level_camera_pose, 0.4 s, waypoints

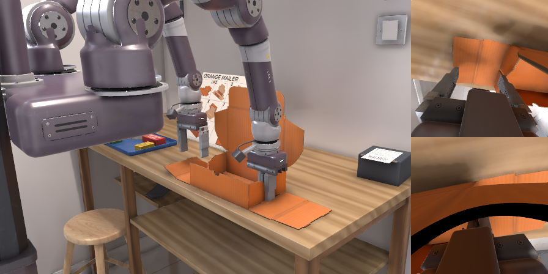R 151 412 912, 4 100 3, 66 0 -75, 6. L -48 353 1133, 2 100 -3, 66 -4 -75, 92. Base. Camera 428, -1 26 96, 100 3 0
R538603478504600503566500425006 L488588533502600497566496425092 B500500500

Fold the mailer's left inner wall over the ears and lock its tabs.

R537605478503600503566500425000 L482601540503600496566495425084 B500501500
